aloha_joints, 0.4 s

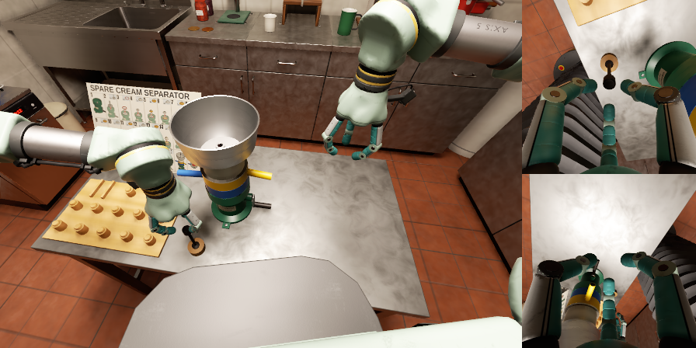R joints 108 49 -94 113 -114 115 50, 441 -235 1071, 0 -1 -100, -91 40 0, 38, tips 0 -27 146, 23 13 146, -23 13 146. L joints 98 39 -110 131 -121 89 64, 369 156 924, 0 0 -100, 100 -3 0, 37, tips 0 26 146, 23 -13 147, -23 -13 146. Torso joints 381. Base. Head -6 50. Camera 103 -8 1411, 64 -7 -77, -10 -99 0
[1.716, 0.679, -1.924, 2.281, -2.114, 1.546, 1.111, 0.26, 0.000, 0.026, 0.146, 0.023, -0.013, 0.147, -0.023, -0.013, 0.146, 1.881, 0.849, -1.645, 1.980, -1.992, 2.011, 0.879, 0.27, 0.000, -0.027, 0.146, 0.023, 0.013, 0.146, -0.023, 0.013, 0.146, 0.381, 0.000, 0.000, 0.000, -0.103, 0.874]

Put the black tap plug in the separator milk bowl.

[1.655, 0.673, -1.953, 2.260, -2.180, 1.516, 1.128, 0.26, 0.000, 0.026, 0.146, 0.023, -0.014, 0.147, -0.023, -0.013, 0.146, 1.881, 0.849, -1.645, 1.980, -1.992, 2.011, 0.879, 0.27, 0.000, -0.027, 0.146, 0.023, 0.013, 0.146, -0.023, 0.014, 0.146, 0.381, 0.000, 0.000, 0.000, -0.103, 0.874]
